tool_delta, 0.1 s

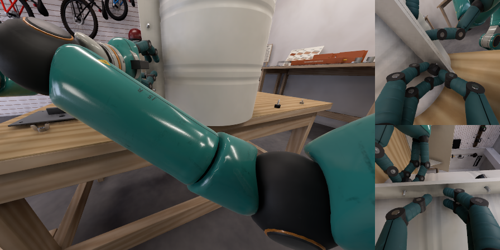R -97 -14 380, 23 -2 97, -1 -100 -1, 19, tips 0 -19 146, 12 18 146, -12 18 147. L -121 58 422, 90 27 -34, -43 59 -69, 0, tips 0 9 143, 12 -22 149, -12 6 141. Base. Head -2 23. Camera 760, 0 39 92, 100 0 0

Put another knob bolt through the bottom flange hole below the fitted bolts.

R500500500500500500501t500500500i500500501m500500500 L500500500500500500503t500502500i500498500m500498500 B500500500
